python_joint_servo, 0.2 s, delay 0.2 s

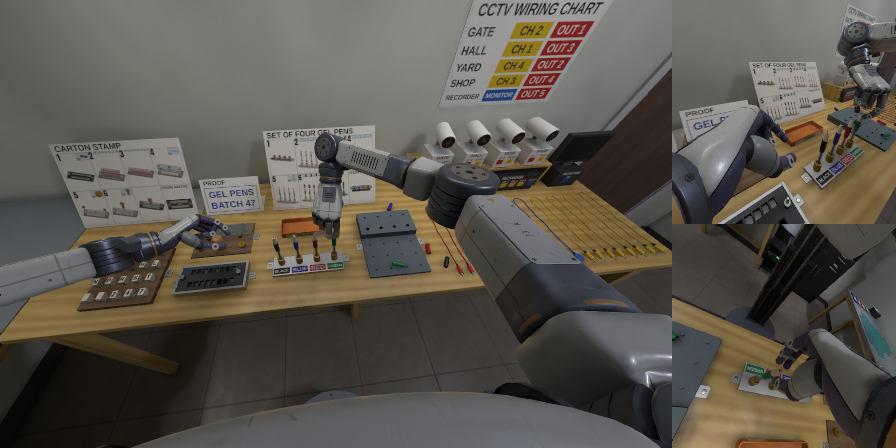R joints 80 10 -88 53 113 -105 -121, 542 -54 158, 0 -1 -100, -97 23 0, 19, tips 15 30 124, 23 64 126, 6 64 125, -10 40 66, -21 39 59. L joints 93 71 -127 100 21 23 99, 533 249 175, 3 -73 -68, -92 24 -30, 10, tips 15 -29 124, 15 -64 125, 7 -44 74, -10 -40 66, -21 -39 60. Torso joints 728. Base. Head -7 49. Camera 128 -9 657, 66 -8 -75, -12 -99 0
right.servo_j([1.390, 0.180, -1.532, 0.931, 1.970, -1.827, -2.106])
right.gripper.move(0.019)
right.move_thumb(0.015, 0.030, 0.124)
right.move_index(0.023, 0.064, 0.126)
right.move_middle(0.006, 0.064, 0.125)
right.move_ring(-0.010, 0.040, 0.066)
right.move_little(-0.021, 0.039, 0.059)
left.servo_j([1.629, 1.240, -2.213, 1.739, 0.370, 0.398, 1.733])
left.gripper.move(0.010)
left.move_thumb(0.015, -0.029, 0.124)
left.move_index(0.015, -0.064, 0.125)
left.move_middle(0.007, -0.044, 0.074)
left.move_ring(-0.010, -0.040, 0.066)
left.move_little(-0.021, -0.039, 0.060)
torso.move(0.728)
base.move(0.000, 0.000, 0.000)
head.move(-0.120, 0.849)

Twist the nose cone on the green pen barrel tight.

right.servo_j([1.360, 0.171, -1.537, 0.908, 1.945, -1.806, -2.131])
right.gripper.move(0.018)
right.move_thumb(0.015, 0.030, 0.125)
right.move_ring(-0.010, 0.040, 0.065)
left.move_middle(0.006, -0.044, 0.073)
